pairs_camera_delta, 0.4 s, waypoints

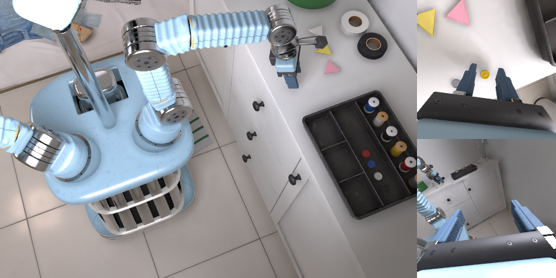R -480 247 935, 97 7 22, -1 96 -27, 94. L 238 -172 1213, 32 43 84, -20 90 -38, 40. Camera 1084, 0 -39 -92

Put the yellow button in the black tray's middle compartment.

R: position x=+0 y=+0 z=+0 rotation rx=-0.1 ry=+0.0 rz=+0.0 | L: position x=+0 y=+6 z=+16 rotation rx=+0.0 ry=+0.1 rz=+0.0
